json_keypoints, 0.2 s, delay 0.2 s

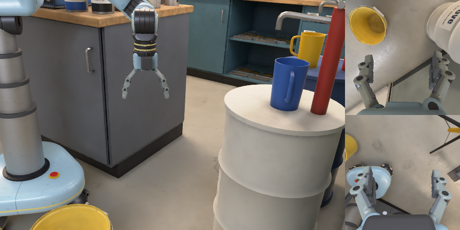R 485 -406 768, 0 0 -100, 0 -100 0, 104. L 387 502 738, 0 0 -100, 0 100 0, 104. Camera 1313 406 1106, -89 18 -42, 18 98 3
{"right": {"points": [485.1, -406.1, 887.5, 484.8, -344.3, 767.4, 484.8, -468.3, 767.6]}, "left": {"points": [387.7, 501.6, 857.7, 387.3, 563.8, 737.8, 387.4, 439.8, 737.6]}}

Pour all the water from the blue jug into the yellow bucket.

{"right": {"points": [485.2, -406.0, 849.4, 485.1, -344.1, 729.3, 485.2, -468.1, 729.4]}, "left": {"points": [386.8, 501.3, 819.5, 386.4, 563.4, 699.6, 386.5, 439.4, 699.5]}}
